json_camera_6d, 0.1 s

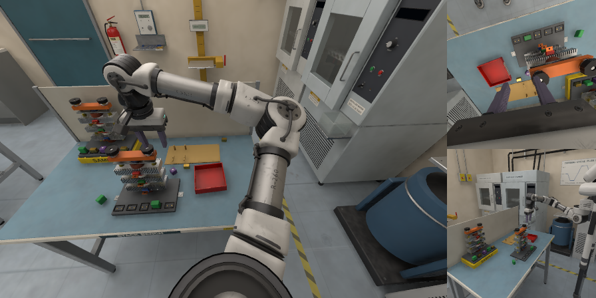R -222 -18 530, -1 67 74, -100 2 -3, 50. Base. Camera 646, 0 -72 -69
{"arm": {"position": [-0.222, -0.018, 0.530], "rotation": [0.036, 0.743, -0.668, -0.999, 0.018, -0.034], "gripper": 0.050}, "base": [0.000, 0.000, 0.000]}

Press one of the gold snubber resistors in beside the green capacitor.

{"arm": {"position": [-0.188, -0.046, 0.577], "rotation": [0.010, 0.773, -0.634, -1.000, 0.007, -0.007], "gripper": 0.050}, "base": [0.000, 0.000, 0.000]}
